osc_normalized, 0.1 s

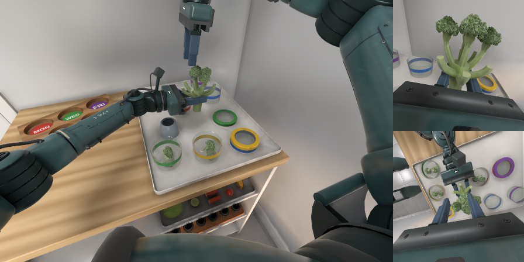R 548 -184 1098, 0 14 -99, 100 -9 -1, 42. L 557 -222 964, 0 -99 -10, -100 0 0, 33. Base. Head -21 43. Camera 107 -30 1264, 68 -27 -69, -37 -93 0

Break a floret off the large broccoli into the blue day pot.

[0.014, -0.019, -0.001, -0.005, 0.002, 0.041, 0.24, 0.000, 0.000, 0.000, 0.000, 0.000, 0.000, 0.64, 0.000, 0.000, 0.000, 0.000, 0.000]
